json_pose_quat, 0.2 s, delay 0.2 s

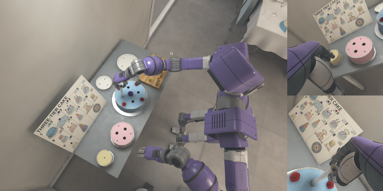R 637 -22 960, 0 0 -100, 97 26 0, 15, tips 15 30 124, 24 60 126, 6 60 126, -10 43 55. L 371 341 982, 0 0 -100, -100 0 0, 96, tips 15 12 123, 21 -106 124, 4 -106 125, -13 -107 122. Base. Camera 464 466 1901, 1 -44 -90, -98 -20 8
{"right": {"position": [0.637, -0.022, 0.960], "rotation": [0.000, -0.609, -0.793, 0.002], "gripper": 0.015, "thumb": [0.015, 0.030, 0.124], "index": [0.024, 0.060, 0.126], "middle": [0.006, 0.060, 0.126], "ring": [-0.010, 0.043, 0.055]}, "left": {"position": [0.371, 0.341, 0.982], "rotation": [0.000, -0.707, 0.707, 0.000], "gripper": 0.096, "thumb": [0.015, 0.012, 0.123], "index": [0.021, -0.106, 0.124], "middle": [0.004, -0.106, 0.125], "ring": [-0.013, -0.107, 0.122]}, "base": [0.000, 0.000, 0.000]}

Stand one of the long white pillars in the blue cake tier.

{"right": {"position": [0.632, -0.021, 0.950], "gripper": 0.000, "thumb": [0.017, 0.060, 0.112], "index": [0.021, 0.044, 0.119], "middle": [0.005, 0.044, 0.118], "ring": [-0.010, 0.043, 0.056]}}
